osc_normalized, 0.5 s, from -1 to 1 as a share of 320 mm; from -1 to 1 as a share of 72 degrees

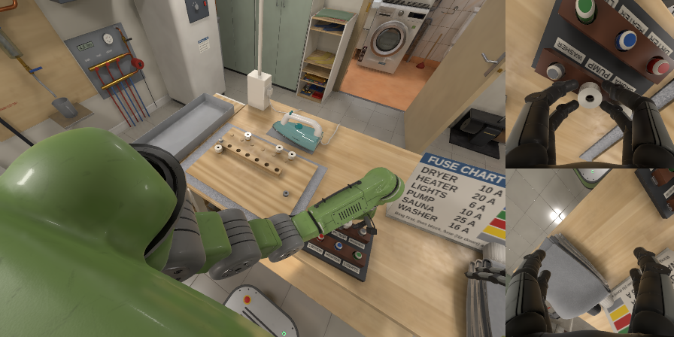R 469 -414 205, 0 1 -100, 58 81 1, 126, tips 18 -74 147, 18 74 147, -18 74 147, -18 -74 147. L 528 -60 68, 0 0 -100, -63 77 0, 33, tips 18 25 147, 18 -25 147, -18 -25 147, -18 25 147. Base. Head 37 53. Camera 94 43 768, 48 37 -80, 60 -80 0

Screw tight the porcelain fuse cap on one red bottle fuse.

[0.000, 0.000, 0.000, 0.000, 0.000, 0.000, -1.00, 0.000, 0.000, 0.000, 0.000, 0.000, 0.000, 0.000, 0.000, 0.000, 0.000, 0.000, 0.000, 0.002, 0.000, 0.000, 0.000, 0.001, 0.736, 0.47, 0.000, 0.000, 0.000, 0.000, 0.000, 0.000, 0.000, 0.000, 0.000, 0.000, 0.000, 0.000, 0.000, 0.000, 0.000, 0.000, 0.000]
